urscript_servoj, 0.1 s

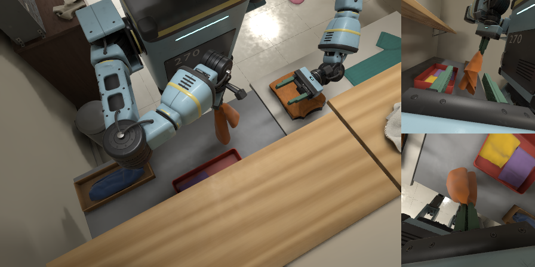R joints 106 17 -91 132 91 -88 72, 255 -29 284, 4 0 -100, 67 -74 3, 3. L joints 80 74 -109 108 9 60 45, 323 214 255, -1 -100 6, -100 1 1, 65. Torso joints 500. Base. Camera 610 -234 1045, -35 13 -93, 47 88 -6
servoj([1.8545, 0.2945, -1.5969, 2.2975, 1.5831, -1.5397, 1.2608]) # right
rq_move(249) # right
servoj([1.3995, 1.2956, -1.9090, 1.8903, 0.1530, 1.0456, 0.7898]) # left
rq_move(104) # left
set_torso([0.500])
set_base([0.000, 0.000, 0.0000])

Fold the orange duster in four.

servoj([1.9076, 0.3154, -1.5354, 2.2969, 1.6474, -1.5776, 1.1192]) # right
rq_move(248) # right
servoj([1.3672, 1.2693, -1.8960, 1.8736, 0.2041, 1.0804, 0.7497]) # left
